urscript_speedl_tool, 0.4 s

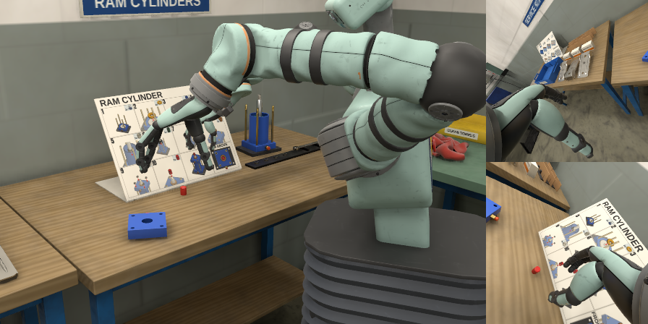R -112 436 1378, 0 100 1, -97 0 25, 50, tips 13 8 104, 18 71 106, 3 70 105. L -100 268 754, 0 100 0, 100 0 2, 81, tips 13 10 103, 18 -89 104, 3 -90 105. Base. Camera 576, 0 33 94, 100 -1 0

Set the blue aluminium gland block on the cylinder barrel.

speedl(in_tool([0.271, 0.045, 0.062, 0.01, 0.00, -0.43]), a=5) # right
rq_move(97) # right
set_thumb([0.000, 0.000, 0.000]) # right
set_index([0.000, 0.000, 0.000]) # right
set_middle([0.000, 0.000, 0.000]) # right
speedl(in_tool([-0.001, 0.000, 0.000, 0.00, 0.00, 0.00]), a=5) # left
rq_move(0) # left
set_thumb([0.000, 0.000, 0.000]) # left
set_index([0.000, 0.000, 0.000]) # left
set_middle([0.000, 0.000, 0.000]) # left
set_base([0.000, 0.000, 0.000])
